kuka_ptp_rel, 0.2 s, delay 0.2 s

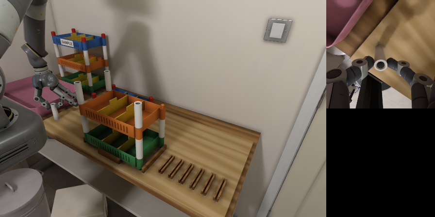R joints -23 49 30 105 -55 45 119, 430 382 898, 4 -4 -100, 64 -77 5, 23, tips 0 -25 175, 30 120 161, 0 21 177, -30 121 160. Torso joints 856. Camera -60 -571 1422, 74 45 -50, 53 -85 3

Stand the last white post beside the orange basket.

GRIP(6.6)
SET_thumb({thumb_x 0.0, thumb_y 2.1, thumb_z -0.9})
SET_index({index_x 0.0, index_y -7.1, index_z 6.0})
SET_middle({middle_x 0.0, middle_y -2.5, middle_z -1.1})
SET_ring({ring_x 0.0, ring_y -8.1, ring_z 7.0})
